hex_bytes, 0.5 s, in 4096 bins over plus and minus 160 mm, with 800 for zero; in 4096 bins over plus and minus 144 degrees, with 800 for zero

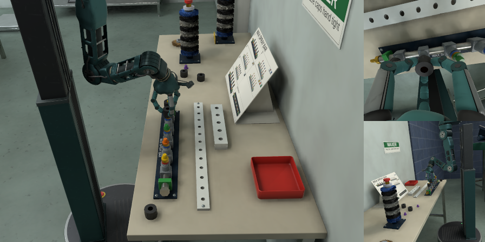R -80 766 1154, 0 100 0, -65 0 -76, 33, tips 0 -25 152, 21 12 152, -22 13 152. Base. Camera 895, -2 58 81, 100 3 0

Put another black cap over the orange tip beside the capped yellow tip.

8018048A3800800800DF7800800800800800800800800800800800800
